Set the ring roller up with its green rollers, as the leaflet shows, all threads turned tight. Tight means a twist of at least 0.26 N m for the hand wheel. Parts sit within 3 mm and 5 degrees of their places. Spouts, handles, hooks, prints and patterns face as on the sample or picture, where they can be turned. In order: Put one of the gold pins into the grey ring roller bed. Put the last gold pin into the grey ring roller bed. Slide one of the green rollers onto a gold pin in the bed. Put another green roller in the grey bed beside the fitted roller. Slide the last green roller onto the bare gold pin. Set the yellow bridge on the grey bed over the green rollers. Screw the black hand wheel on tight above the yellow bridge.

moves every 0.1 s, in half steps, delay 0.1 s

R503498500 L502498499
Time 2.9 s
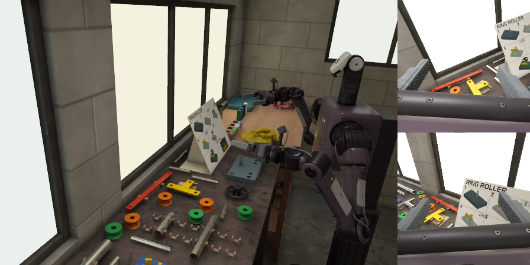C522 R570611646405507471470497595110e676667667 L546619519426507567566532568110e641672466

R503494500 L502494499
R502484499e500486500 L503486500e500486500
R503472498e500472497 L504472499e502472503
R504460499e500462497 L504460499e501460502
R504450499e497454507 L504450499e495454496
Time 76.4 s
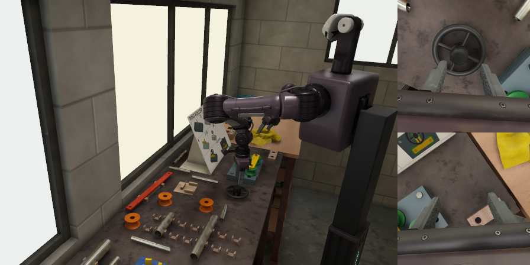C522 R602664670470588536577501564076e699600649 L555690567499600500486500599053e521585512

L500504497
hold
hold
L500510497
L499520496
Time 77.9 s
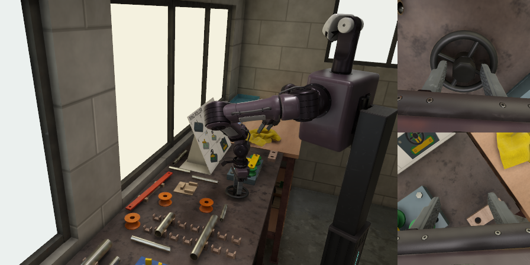C522 R603664671470588536577501564076e699600649 L555700566499600500485500599053e522590513

L500498497502500499460
L500500497502500499460
L500500497500500500462
hold
L502496499
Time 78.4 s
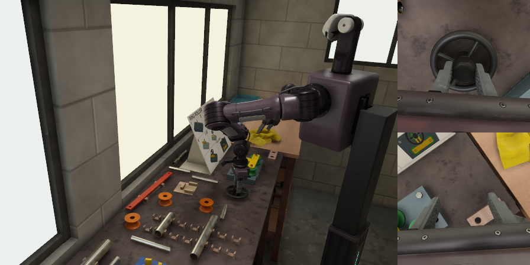C522 R603664671470588536577501564076e699600649 L555700566499600500485500599035e522590513

L502484499500498500500
L502466506500494500500
L506452530500484500500
L512444555500474500500e504482548
L517446573500468500500e511484568
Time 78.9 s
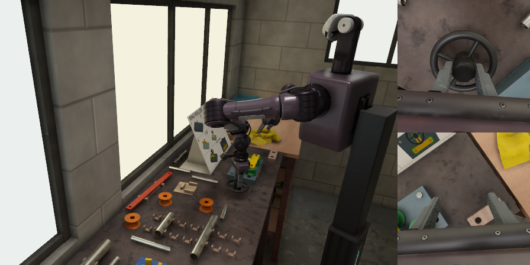C522 R603664670470588536577500564076e699600649 L556691572500600500474500596035e522587517

L519450587500466500500
L520454591500466500500
L518458590500466500500
L518462590500466500500e534476584
L520464591500466500500e541466586
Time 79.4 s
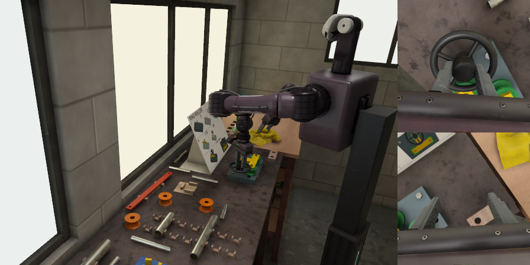C522 R603664671470588536577501564076e699600649 L561679597500600499444501583035e528583538

L521466593501466502500e548458583
L520472591501466502500e556460580
L517478591501468502500e563474576
L515488582502472499500
L512502555502480499500
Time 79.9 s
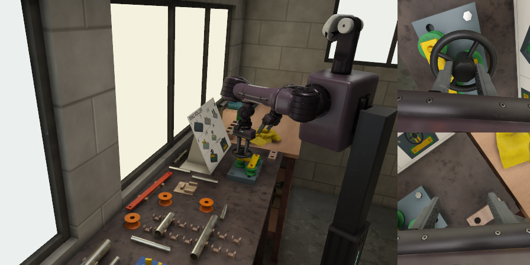C522 R603664671470588536577501564076e699601649 L566673623499600499422500562035e543576559

L507516527500486500500
L501512509
L499502498
hold
hold
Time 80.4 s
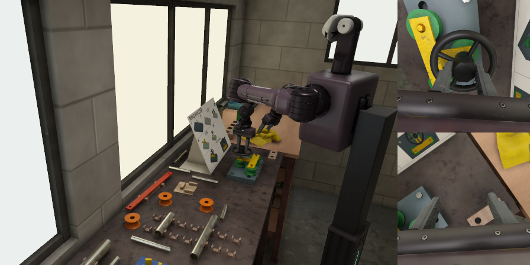C522 R603664671470588536577501564076e698601649 L567675627499600499418500557035e547578562

hold
hold
hold
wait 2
L498502494
L498506494
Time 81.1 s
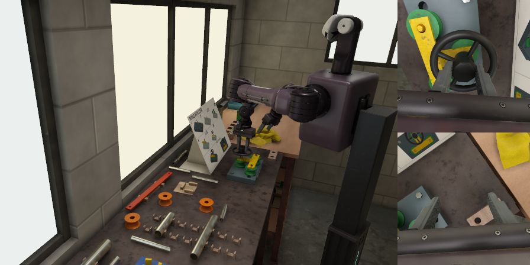C522 R603664671470588536577501564076e699601649 L567675627499600499418500557035e547578562

L499510496
L500512497
hold
L501502494
hold
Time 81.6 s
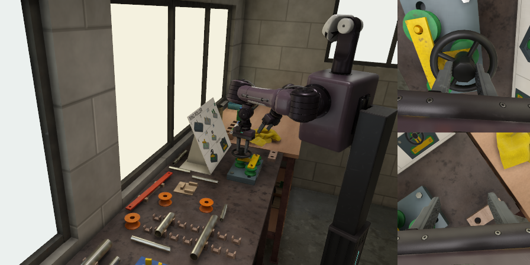C522 R603664671470588536577501564076e699601649 L567678627499600499418500557035e547580562

hold
L501506494
L501514494
L501512494
L501506494
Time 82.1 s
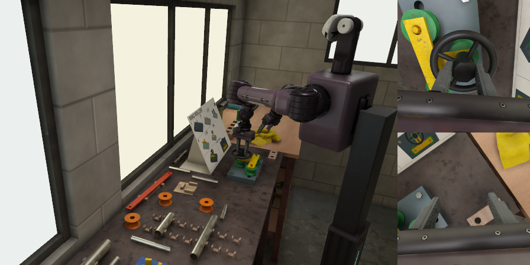C522 R603664671470588536577501564076e699601649 L566679627499600500418500557035e547581562

hold
hold
L501506494499542498500
L501506494499586498500
L501506494499602498500e514476512
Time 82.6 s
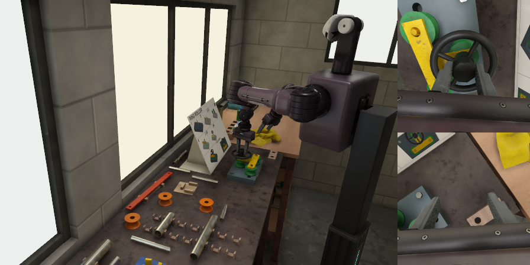C522 R603664671470588536577501564076e698601649 L566679627499600500432500573035e548579563

L501506494499604498500
L501506494499604498500
L501506494497604500500
L501506494497604500500
L501506494497604500500
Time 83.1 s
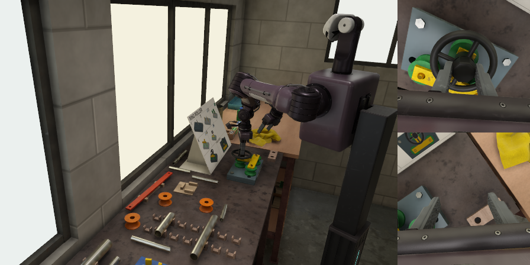C522 R603664671470588536577501564076e698600649 L566679627499600500522500598035e550571565

L501506494497604500500e510500508
L501506494497604500500e506508505
L501506494497604500500e510506508
L502506496497604500500e510512508
L502506496498604501500e509514506
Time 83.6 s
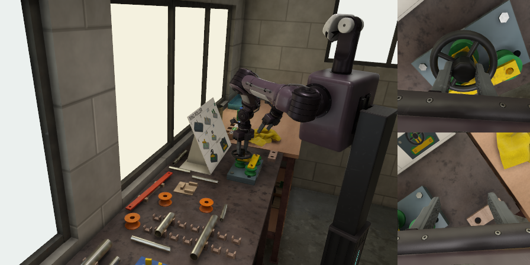C522 R603664671470588536577501564076e699600649 L566679627500600500593500537035e550570565

L502506496498604501500e513510508
L502506496498604501500e510506508
L502506496498604501500e507506507
L502506496498604501500e510506508
L502506496498604501500e507506507
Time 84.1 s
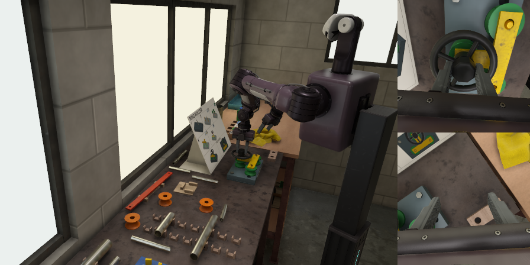C522 R603664671470588536577501564076e699600649 L566680627500600500583500445035e551570565

L502506496498604501500e507506507
L502506496500604500500e509504506
L502506496500604500500e509504506
L504506495500596500500
L504506495500560500500
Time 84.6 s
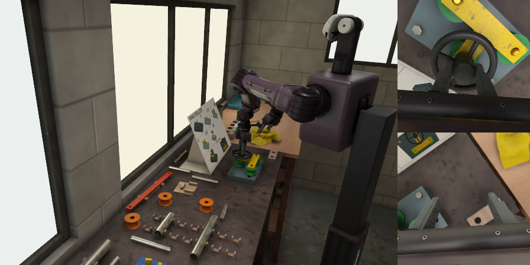C522 R603664671470588536577501564076e699601649 L566680627500600500502500400035e552568566

L504506495500524500500
hold
hold
L504506495500500500512
hold
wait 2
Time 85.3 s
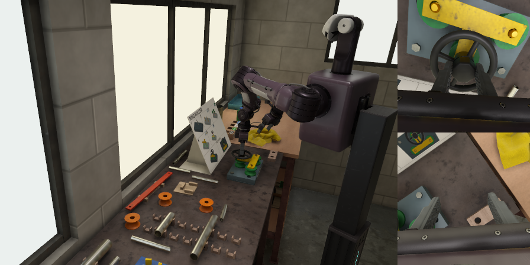C522 R603664671470588536577501564076e699601649 L566680627500600500484500401035e552567566

hold
hold
L499500498500492500500
L499500498500456500500
L499500498501418502500
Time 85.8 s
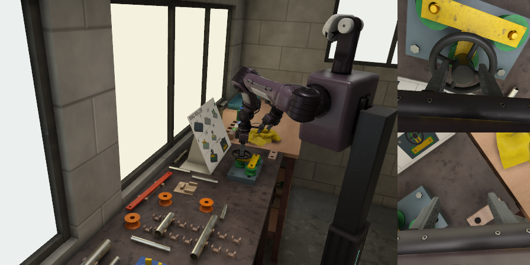C522 R603664671470588536577501564076e699601649 L567680627500600499491499400047e552569566

L498500497501400502500
L499500496500396500500
L499498496500396500500
L499498496501396502500
L502498496501398502500
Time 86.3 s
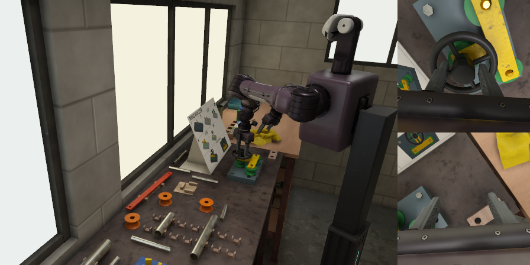C522 R603664671470588536577501564076e699601649 L567681627500600499575500434047e548577563

L502500496500398500500
L500500497500396500500
L499500498501396502500
L498500497501396502500e503514500
L499500496500396500500e505502504
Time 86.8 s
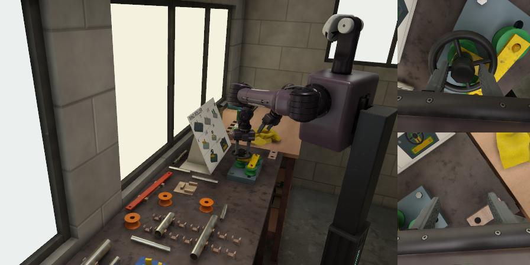C522 R603664671470588536577501564076e699600649 L567680627500600499597501526047e547584562

L499500496500396500500e505500504
L499500496501396502500e505498504
L499500496501396502500e506500508
L499500496498398501500e509506506
L499500496500396500500e506504505
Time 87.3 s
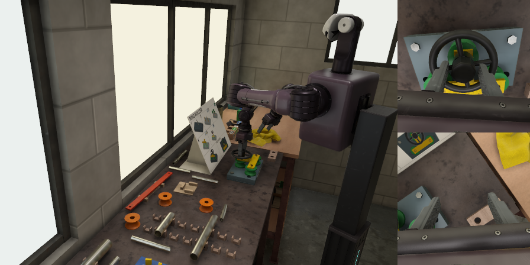C522 R603664671470588536577501564076e699601649 L567680627499600500532500595047e547584562

L499500496500396500500e506502505
L499500496500396500500e507504507
L501500494500396500500e506502505
L501500494500396500500e506502505
L502502496500398500500e507502503
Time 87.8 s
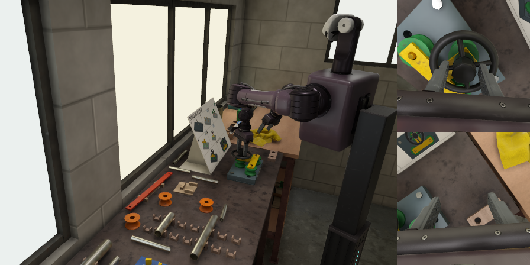C522 R603664671470588536577501564076e699600649 L566680627500600499439500579047e547584561

L502502496500398500500e507502507
L500502497500396500500e506504505
L500502497501396502500e505504504
L500502497501396502500e506506505
L499502496500396500500e505504504
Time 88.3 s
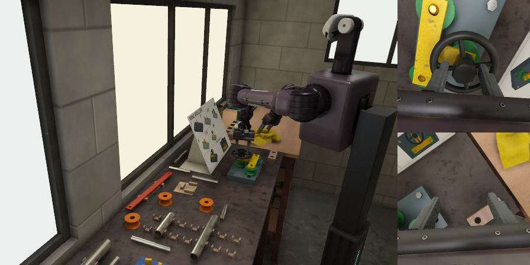C522 R603664671470588536577501564076e699600649 L567680627499600500400499494047e547584561

L499502496500404500500
L499502496501440502500
hold
hold
hold
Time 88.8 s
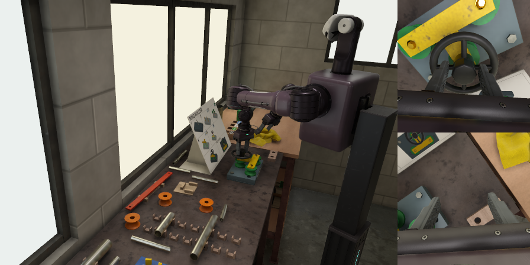C522 R603664671470588536577501564076e699601649 L567680627500600500419500441047e546585561

L500502497498500501483
hold
hold
L500502497500502500500
hold
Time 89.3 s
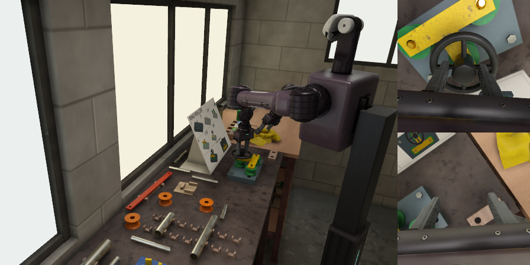C522 R603664671470588536577501564076e699601649 L567680627500600499419499441036e547585561

hold
L499502496500508500500
L500502497500546500500
L502502496500586500500e511476516
L502502496500606500500
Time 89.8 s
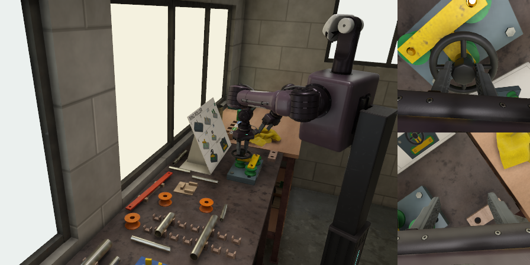C522 R603664671470588536577501564076e699600649 L566680627500600500405500470036e547583562

L500502497500610500500
L502502496500610500500
L502502496500610500500e515472514
L503502498500608500500
L503502498500608500500
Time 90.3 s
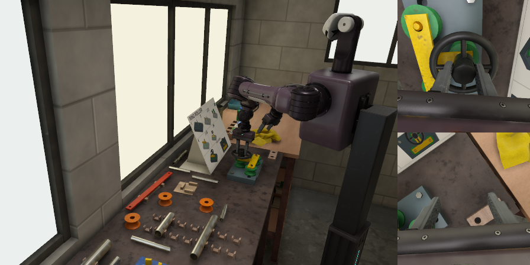C522 R603664671470588536577501564076e699599649 L566680627500600500424500565036e549575564

L503502498498610501500
L504502495498610501500
L504502495499608498500e509494506
L504502495499608498500e504508502
L504502495497610500500e505504507
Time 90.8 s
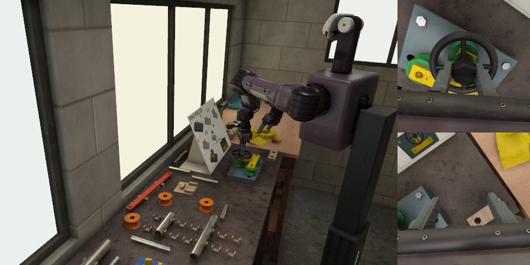C522 R603664671470588536577501564076e699601649 L566680627499600500516500599036e551570565

L504502495497608500500e507508507
L504502495497608500500e507506507
L504502495497608500500e510504508
L503502493497608500500e506506505
L503502493497608500500e506508505
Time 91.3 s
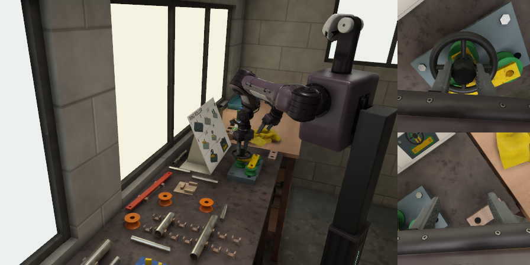C522 R603664671470588536577501564076e699600649 L566680627500600501592500538036e551570565

L503502493497610500500e510504508
L503502493498610501500e510502508
L503502493498608501500e506508505
L503502493498608501500e503510505
L501502494498608501500e507506507
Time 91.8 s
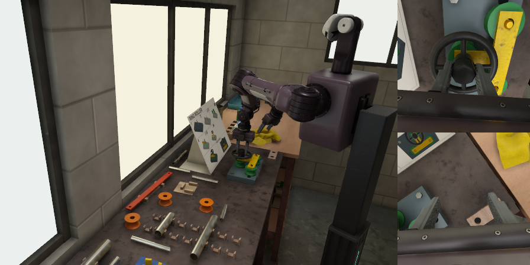C522 R603664671470588536577501564076e699600649 L567680627500600500581500441036e551570565

L501502494498608501500e507504507
L501502494498608501500e510502508
L501502494498608501500
L501502494498608501500
L501502494498602501500
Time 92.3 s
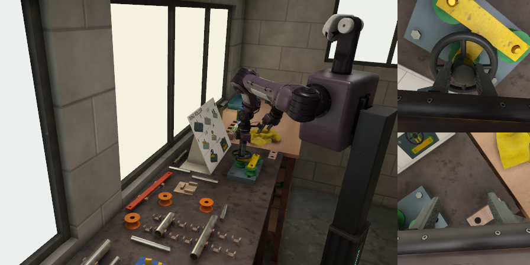C522 R603664671470588536577501564076e699601649 L567680627500600500493500400036e553567566

L501502494500564500500
hold
L499502496498504501500
hold
hold
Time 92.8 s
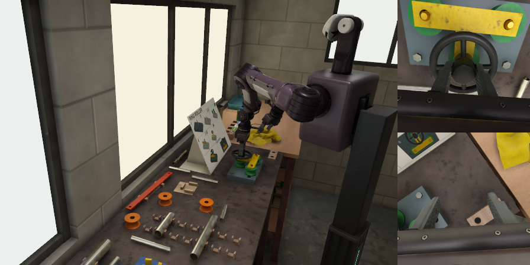C522 R603664671470588536577501564076e698601649 L567681627500600500465500406036e555564567

L499502496500500500512
hold
hold
hold
L502502499500500500500
hold
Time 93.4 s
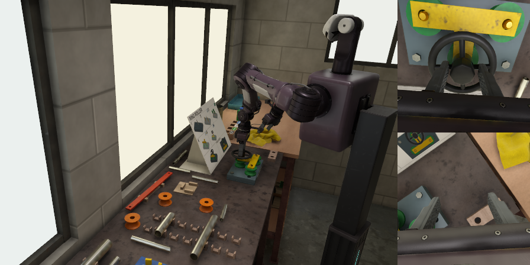C522 R603664671470588536577501564076e698601649 L566681627500600500465500406047e555564567

L502502499500492500500
L502502499500456500500
L502502499500416500500
L499502498500396500500
L499502498500392500500
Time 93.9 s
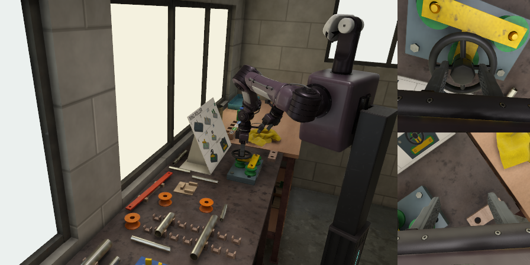C522 R603664671470588536577501564076e699601649 L567680627500600500506500400047e552569566

L498502497500392500500
L499502496500392500500
L499502496498392501500
L499502496500392500500
L501502494500392500500
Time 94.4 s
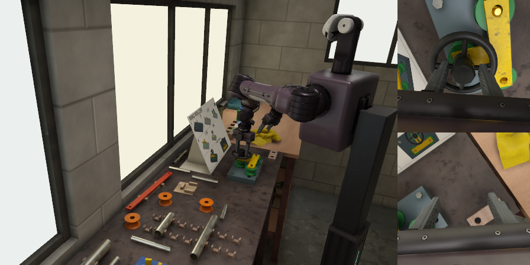C522 R603664671470588536577501564076e699601649 L567680627499600499587500451048e548578563

L501502494500392500500
L499502496501394502500
L499502496501394502500e503522500
L499502496500392500500e506514505
L499502496500392500500e505506504
